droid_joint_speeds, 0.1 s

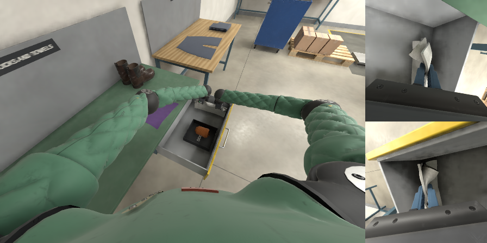R joints 56 52 -84 89 44 -71 -8, 809 -442 118, 24 -30 -92, -79 48 -37, 9. L joints 68 -11 -104 44 58 -53 -55, 904 -302 117, 40 -8 -91, 73 -58 37, 9. Torso joints 789. Base. Head -8 54. Camera 139 -19 916, 57 -8 -82, -14 -99 0

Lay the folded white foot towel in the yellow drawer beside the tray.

[-0.11, -0.01, -0.04, 0.12, -0.13, -0.01, 0.18, 0.95, -0.02, 0.18, -0.12, 0.36, -0.14, 0.00, 0.29, 0.96, -0.001, 0.000, 0.000, 0.00, 0.00, 0.00]
